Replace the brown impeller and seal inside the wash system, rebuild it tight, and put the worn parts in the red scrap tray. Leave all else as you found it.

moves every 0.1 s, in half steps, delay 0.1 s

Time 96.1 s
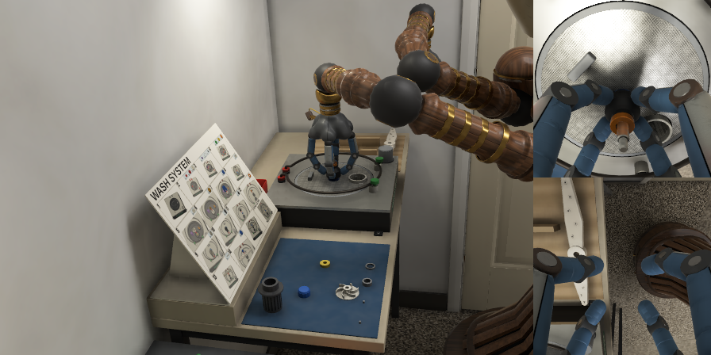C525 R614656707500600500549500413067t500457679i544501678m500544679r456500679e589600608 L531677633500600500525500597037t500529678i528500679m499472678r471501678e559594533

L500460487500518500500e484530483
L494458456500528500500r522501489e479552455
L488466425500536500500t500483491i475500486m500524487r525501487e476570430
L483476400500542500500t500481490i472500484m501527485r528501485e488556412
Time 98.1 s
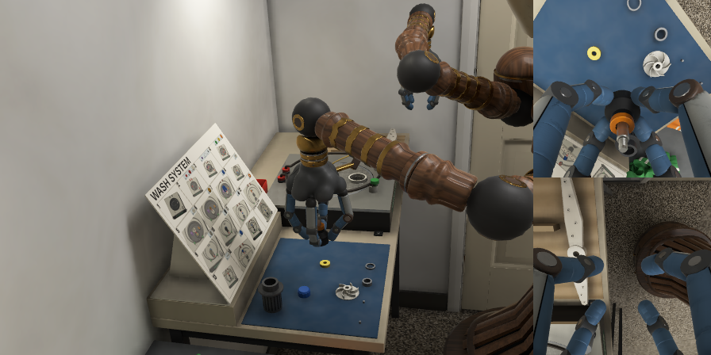C525 R614655707500600500549500413067t500457679i544501678m500544679r456500679e589600608 L513667527500600501596500473037t500528678i528500679m500472678r471501678e587618457

L482536393498548499500e527540467
L486556408498546499500e521552470
L489572428499544502500e516556475
L492576455499538502500e510556481
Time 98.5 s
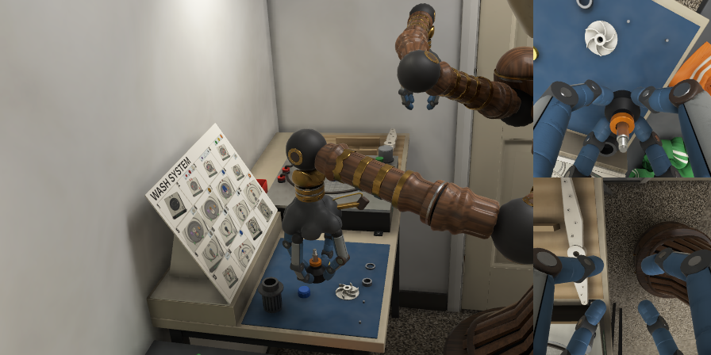C525 R614655707500600500549500413067t500457679i544501678m500544679r456500679e589600608 L508677501501600501578500437037t500528678i528500679m500472678r471501678e595625449

L497570476497532501500e504548488
L500558491497520501500e501536494
L500544500e499526497
L501526503499502502500
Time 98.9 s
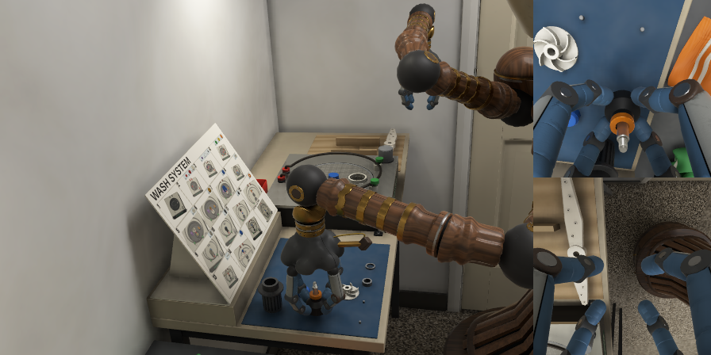C525 R614655707500600500549500413067t500457679i544501678m500544679r456500679e589600608 L507692496500600500564500423037t500528678i528500679m500472678r471501678e597636445

L503514504t500481490i473501485m501527485r527502485
L504506502t500485493i478501489m501521489r521502489
L502502501
hold
